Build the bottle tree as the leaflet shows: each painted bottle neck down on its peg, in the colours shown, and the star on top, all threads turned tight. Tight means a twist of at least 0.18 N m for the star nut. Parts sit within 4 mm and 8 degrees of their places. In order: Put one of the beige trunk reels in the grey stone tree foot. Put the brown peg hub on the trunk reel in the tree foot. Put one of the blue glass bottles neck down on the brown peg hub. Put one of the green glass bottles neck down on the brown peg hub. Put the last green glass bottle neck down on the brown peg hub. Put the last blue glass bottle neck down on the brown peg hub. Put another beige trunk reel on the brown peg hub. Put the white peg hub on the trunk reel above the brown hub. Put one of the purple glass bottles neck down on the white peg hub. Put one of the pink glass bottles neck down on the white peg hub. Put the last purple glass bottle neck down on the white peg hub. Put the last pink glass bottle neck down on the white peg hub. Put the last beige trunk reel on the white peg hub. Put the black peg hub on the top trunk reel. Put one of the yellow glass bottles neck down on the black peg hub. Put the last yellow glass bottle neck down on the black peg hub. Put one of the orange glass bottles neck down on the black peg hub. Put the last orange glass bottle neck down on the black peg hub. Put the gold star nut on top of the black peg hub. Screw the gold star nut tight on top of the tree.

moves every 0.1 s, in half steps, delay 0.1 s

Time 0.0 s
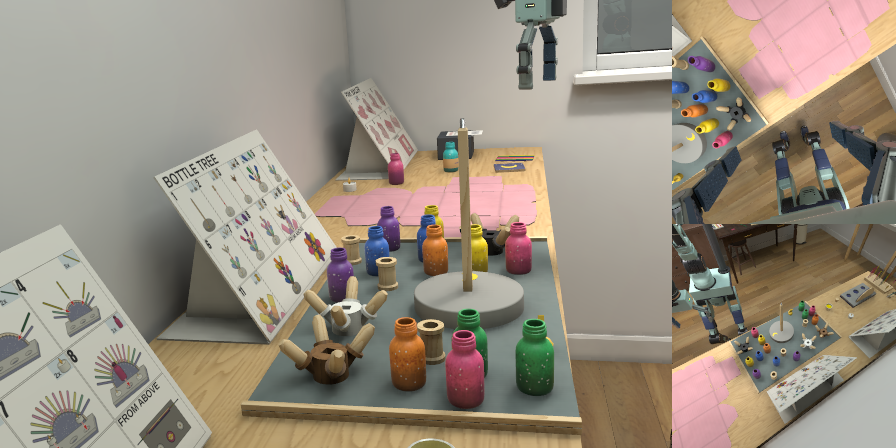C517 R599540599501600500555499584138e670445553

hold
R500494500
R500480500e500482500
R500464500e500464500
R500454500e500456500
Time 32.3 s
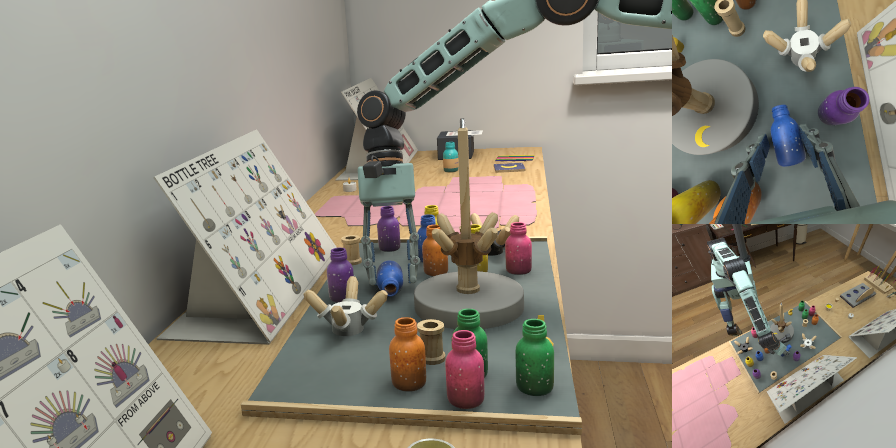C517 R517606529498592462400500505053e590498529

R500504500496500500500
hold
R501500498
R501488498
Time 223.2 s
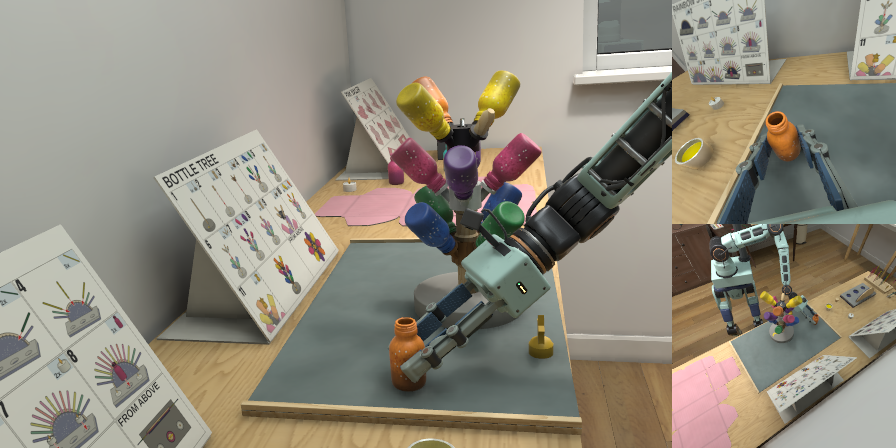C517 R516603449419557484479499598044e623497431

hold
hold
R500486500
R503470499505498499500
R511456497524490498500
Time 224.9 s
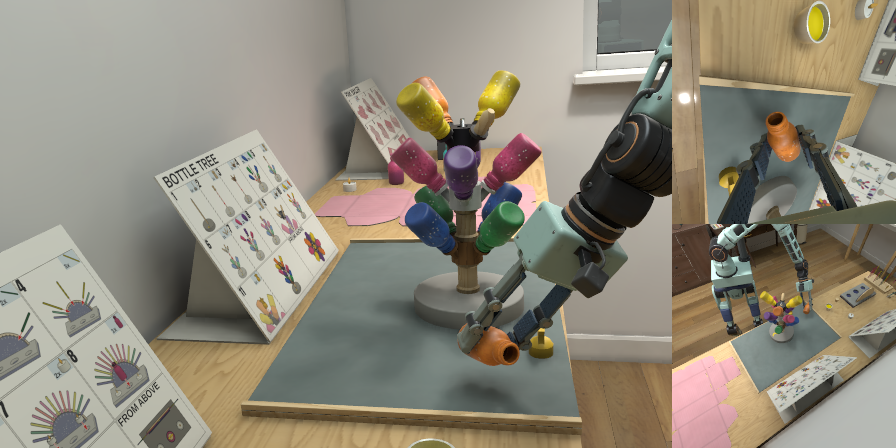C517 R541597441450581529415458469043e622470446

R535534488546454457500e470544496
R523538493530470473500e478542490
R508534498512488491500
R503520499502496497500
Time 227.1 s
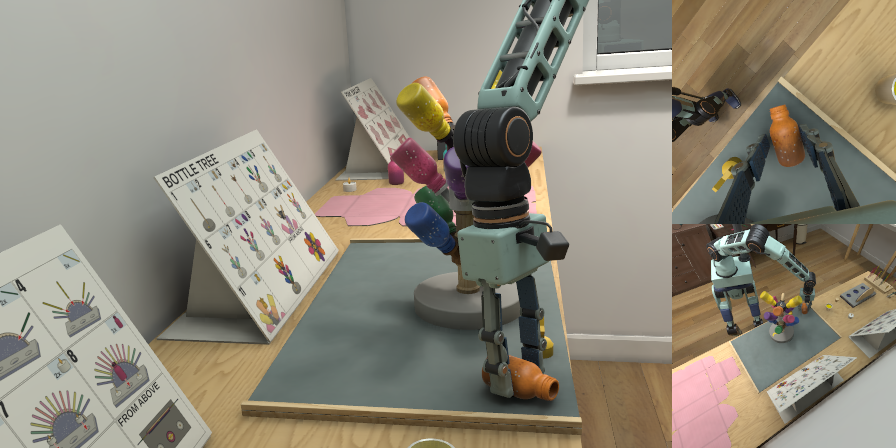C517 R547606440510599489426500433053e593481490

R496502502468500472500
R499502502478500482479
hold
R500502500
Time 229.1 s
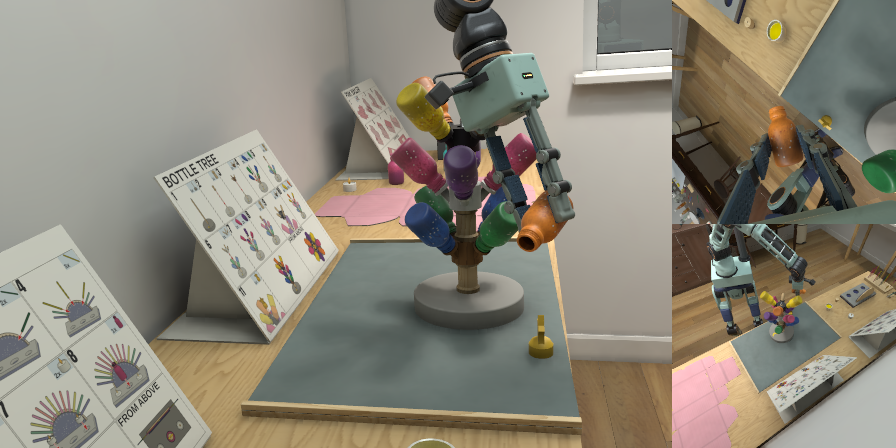C517 R558559452523590462451544575043e611454506

R504410551521580464500
R504412551521580464500
R503414553520578466500
R502414555520578466500
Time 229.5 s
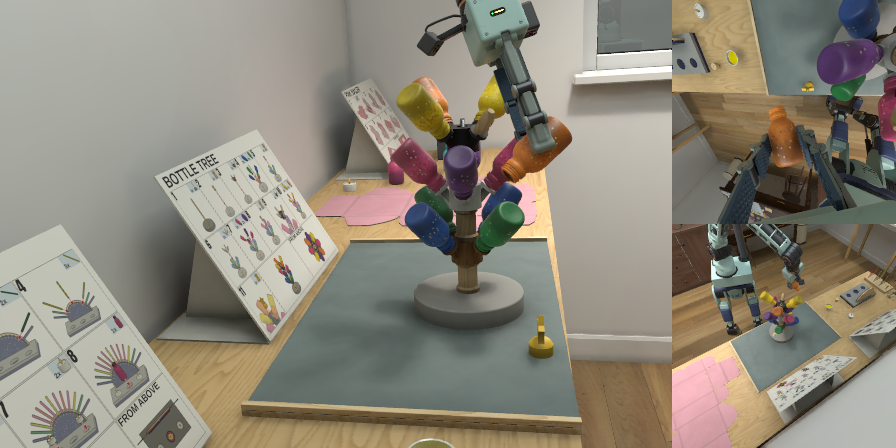C517 R559539463524589462516535592043e622445505

R501416557521578464500
R500422556520576466500
R494442557518568469500
R491468555514554476500
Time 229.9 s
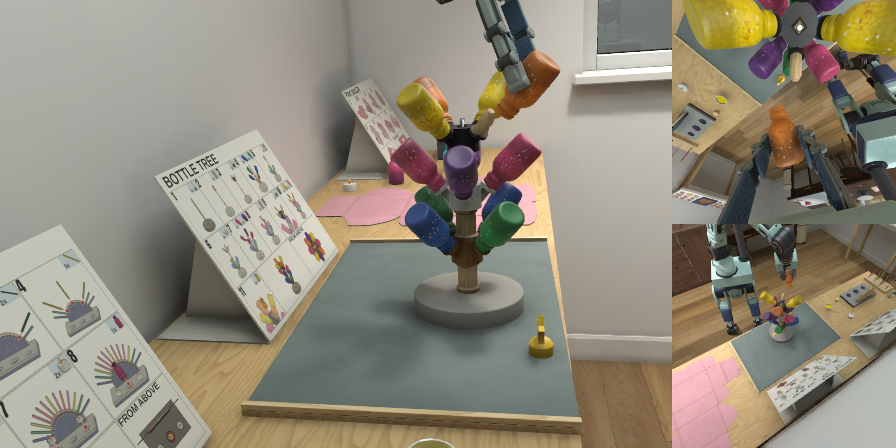C517 R559521476523589462572511569043e628441505

R486498543509532485500
R485516529504512493500
R492516514
R498506503500502500500
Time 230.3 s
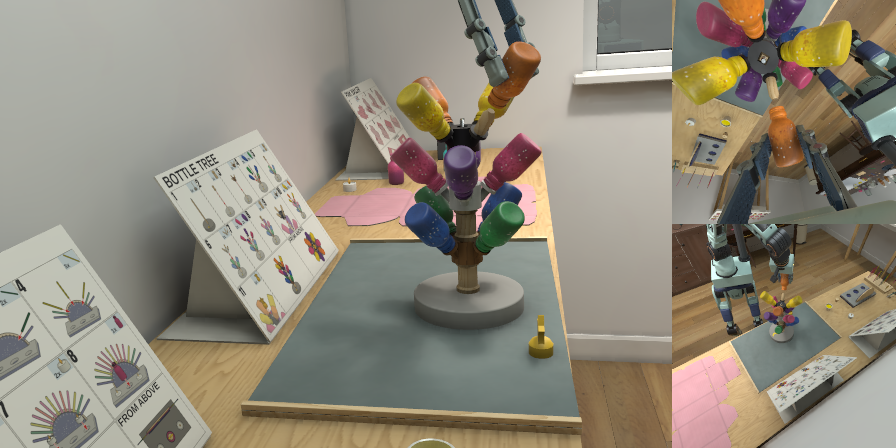C517 R557521484525589462585499553043e626442507

hold
hold
hold
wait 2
R497508505503498502500
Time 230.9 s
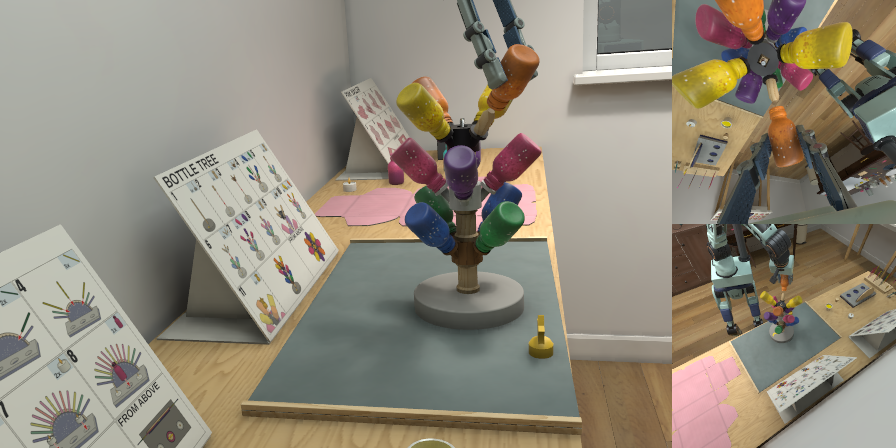C517 R557521484524589462585500553043e626442507

R493516512506498501500
R492520514
R490522517
R489526519
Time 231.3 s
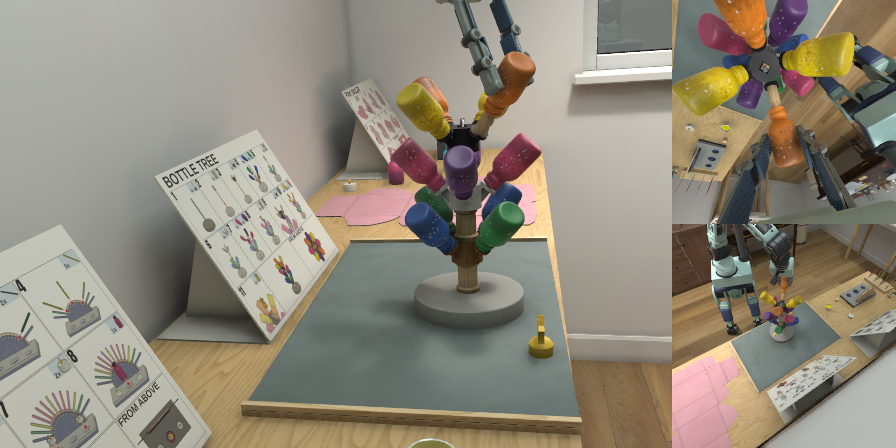C517 R556524486524590464585499553043e625443507

R488528521
R488526516
R490518513
R496510507501500503500
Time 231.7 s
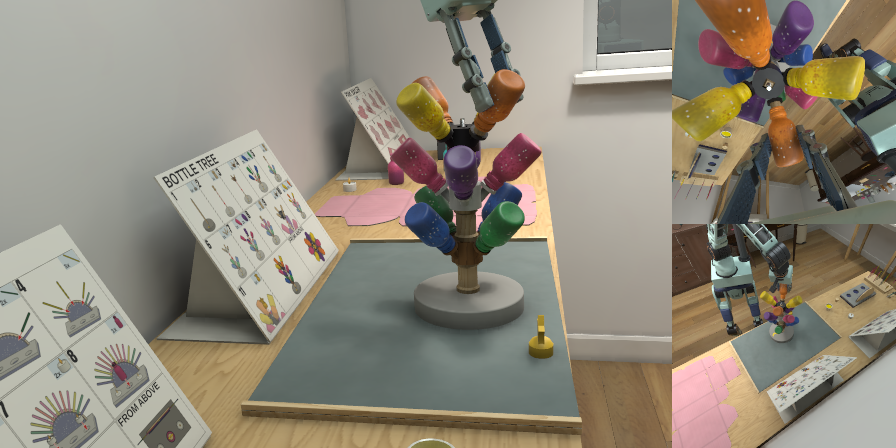C517 R553530490524590464585499553043e621446509

hold
hold
hold
R499498502500500500517
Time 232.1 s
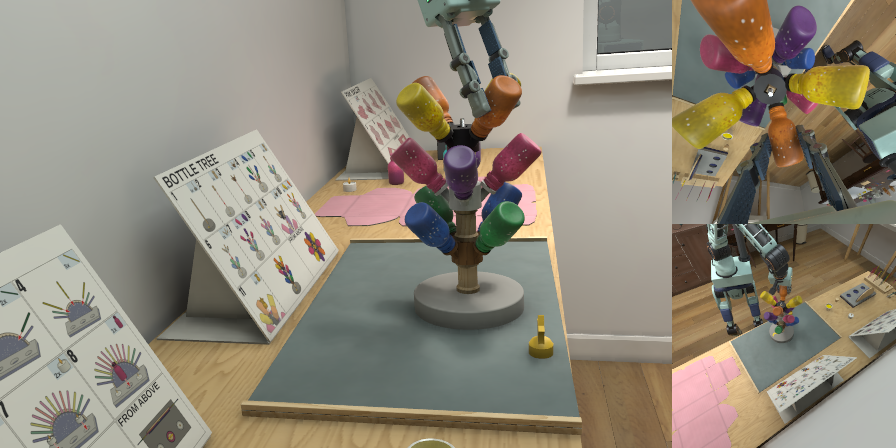C517 R553531491523591464585500553043e621446509

hold
hold
R500498500
hold
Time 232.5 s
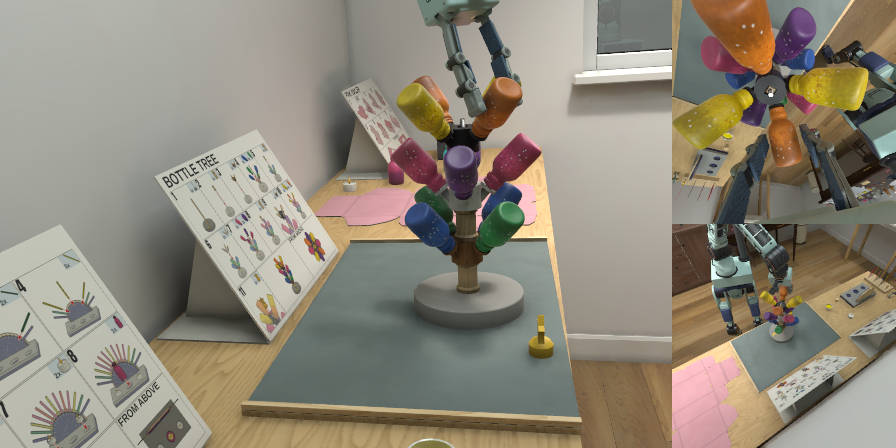C517 R553531491523590464585499553059e621446509

hold
hold
hold
R498486503
R494470506501502498500
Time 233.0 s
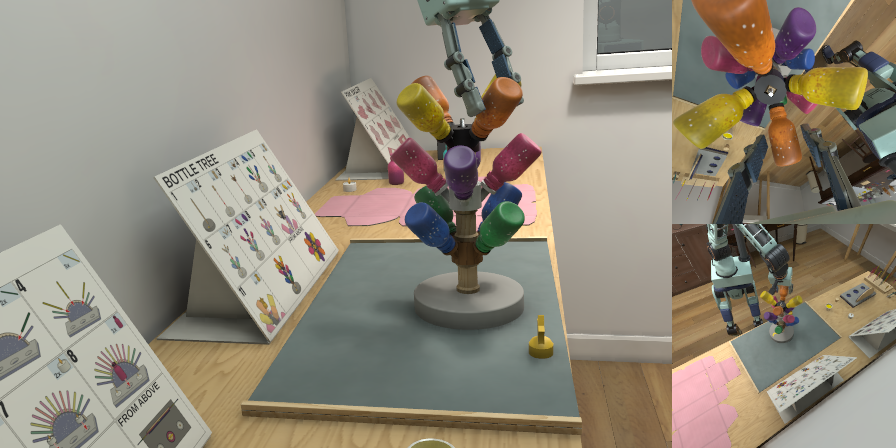C517 R553530491523590464585499553060e621446509

R500452496504506498500
R511440477509512496500
R523454453514520496500
R526484436518526497493
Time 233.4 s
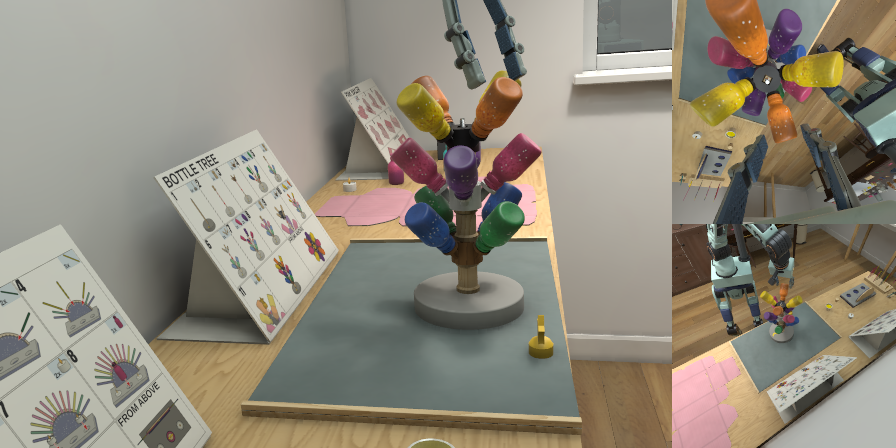C517 R553519488522592467588496547060e624444507

R522530432523530500500
R515568435527532502485
R514592441526532504500
R513602447524532507490
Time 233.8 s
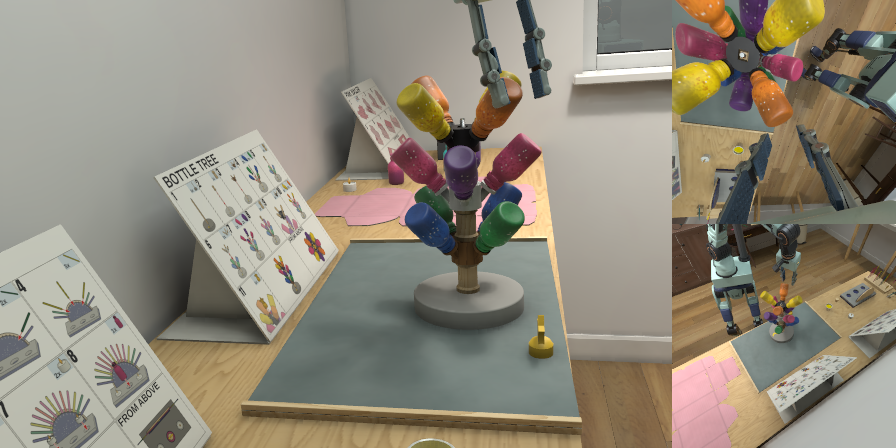C517 R558528474516597480596489525045e631439499

R514608453523532509500
R514610457520530509500
R509614466518528508500
R506614474514528508500
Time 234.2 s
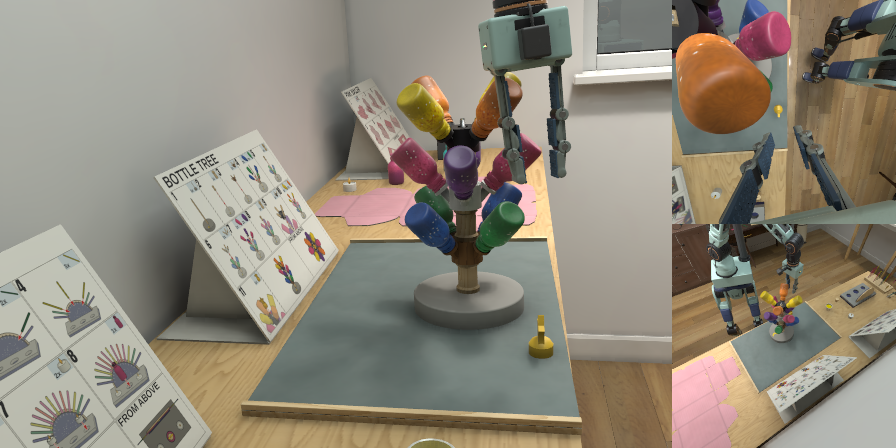C517 R561552464507600493600493500036e631440490

R504618486509526508500
R499618497508522507500
R498608503504516505500
R497594505501512505500
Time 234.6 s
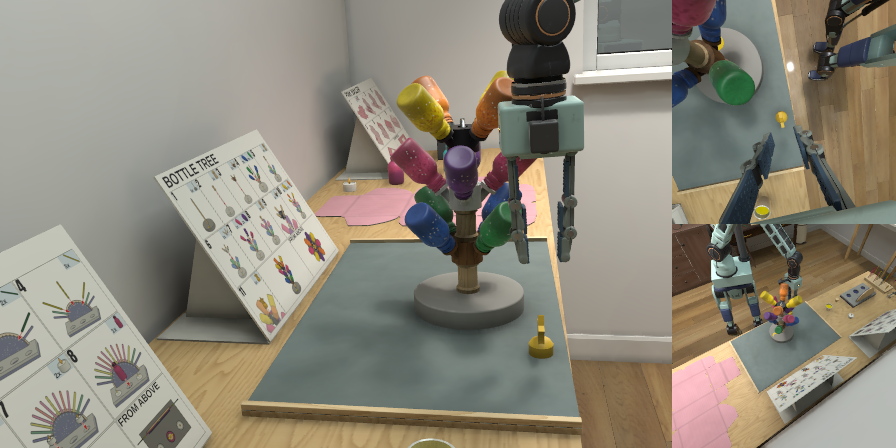C517 R561578462502600500598498482036e622447481

R500568504
R501540503
R499518502
hold
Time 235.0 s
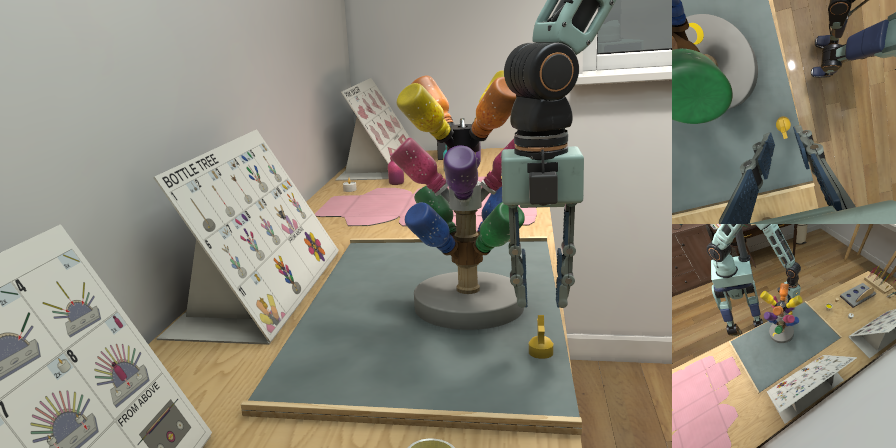C517 R561591462501600501598500478036e616454478

hold
hold
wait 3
R500512500
R500526500
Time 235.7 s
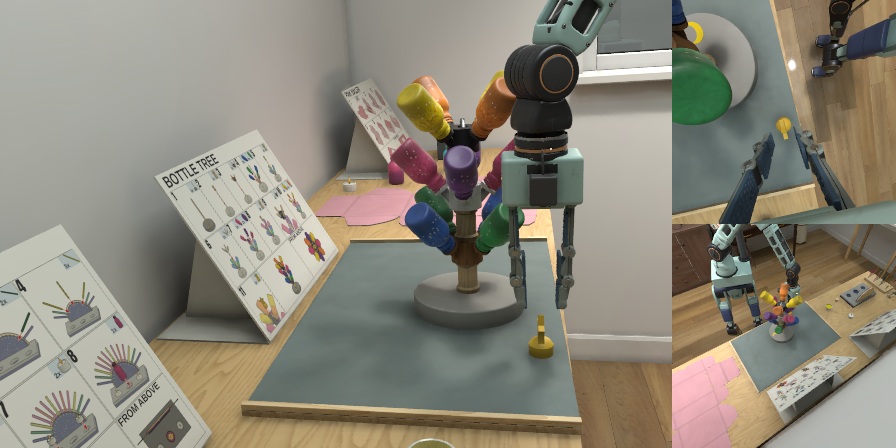C517 R561591462500600500598500478036e615454478

R500540500
R500544500
R500538500
R500524500500500500464
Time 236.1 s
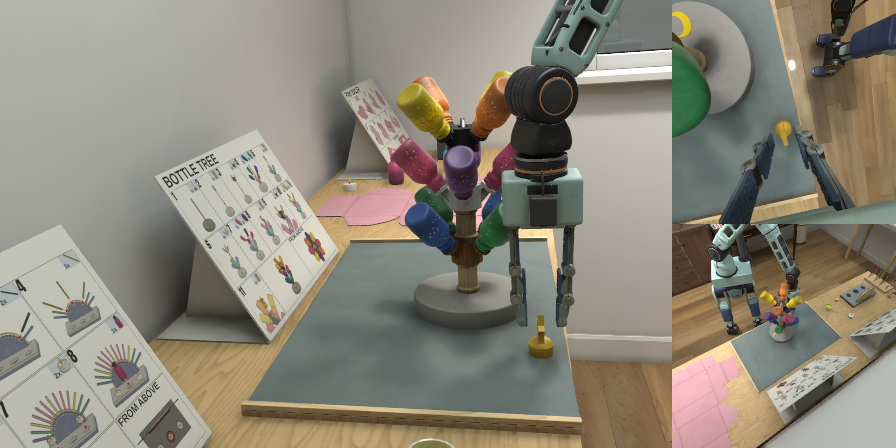C517 R561599462500600501598500478036e611459476

R500512500
R500506500
hold
hold
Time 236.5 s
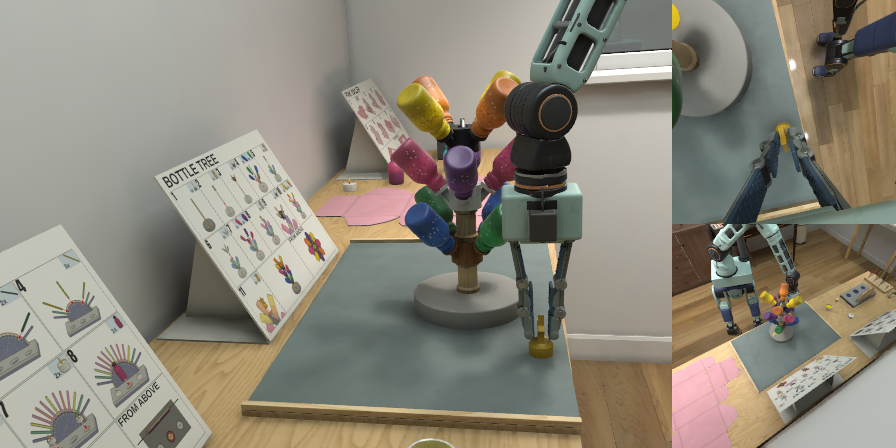C517 R561602462501600501598500478011e610461476

hold
R500486500
R500470500500498500500
R494442499500490500500
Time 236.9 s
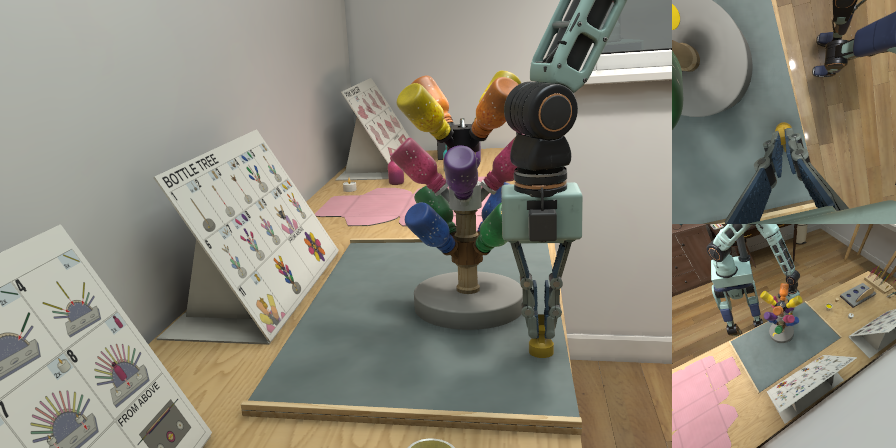C517 R561601462501600501598500478007e610460476

R486418496500478500500
R477398496500462500500
R472390497500452500500
R467386501500446500500
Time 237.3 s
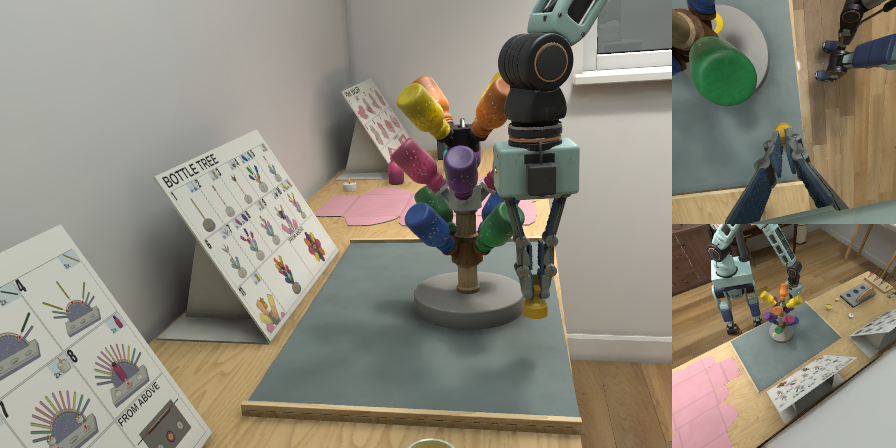C517 R558585462500600500600500495007e617452480

R468388507499444502500
R468388516497442501500
R468390523497442501500
R466392531496442502500
